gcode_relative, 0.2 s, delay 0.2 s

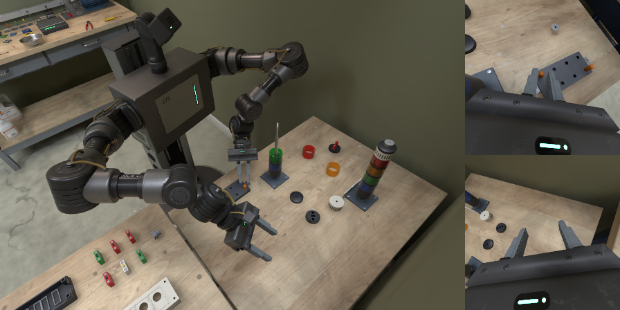R 721 -243 188, 68 28 -68, 38 -93 0, 62. L 471 -41 54, 47 -56 -68, -77 -64 -1, 19. Base. Camera 880 -498 862, -48 48 -73, 76 64 -8

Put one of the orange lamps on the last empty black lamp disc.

T2 G91 G1 X1.0 Y0.0 Z-0.9
